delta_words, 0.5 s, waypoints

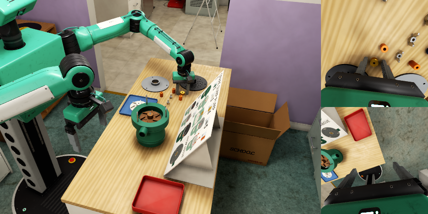R -199 553 562, 0 100 0, -45 0 -89, 110. L 124 858 1196, 0 100 0, -100 0 -5, 42. Base. Camera 873, 0 63 78, 100 -1 0

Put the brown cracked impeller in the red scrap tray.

R right 37 down 6 away 73 cw 10 close 68 L left 3 up 107 away 3 tipaway 0 B500500500
